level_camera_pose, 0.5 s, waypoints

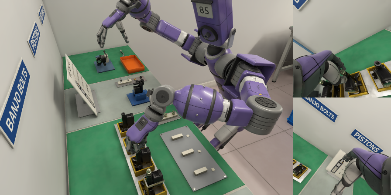R -159 309 844, 0 100 0, -94 0 -35, 96, tips 15 -12 123, 21 106 124, 4 106 125, -13 107 122. L -52 556 452, 0 100 0, 83 -1 55, 17, tips 15 -31 124, 24 -64 125, 6 -62 125, -10 -40 64. Base. Camera 1491, -2 59 80, 100 4 0
R460577461500600500406500465096t500500500i500500500m500500500r500500500 L487639363500600500583499555017t500500500i500500500m500500500r500500500 B500500500

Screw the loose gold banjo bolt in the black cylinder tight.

L486639363500600501480499598016i501501501 B500499500
